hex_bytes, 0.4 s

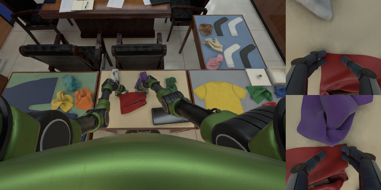R -7 1011 414, 0 100 0, 100 0 5, 37, tips 0 -28 146, 12 27 146, -12 27 146. L -194 1011 400, 0 100 0, 98 0 19, 37, tips 0 28 145, 12 -27 146, -12 -27 146. Base. Head 0 69. Camera 1808, 0 93 36, 100 0 0

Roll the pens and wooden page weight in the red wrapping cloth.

8097DA80E800800800FD280093D79180071B7BD80071B7BD7FC82B80A800800800FFF8006B17818008FF7B180090B7B1800800800800800
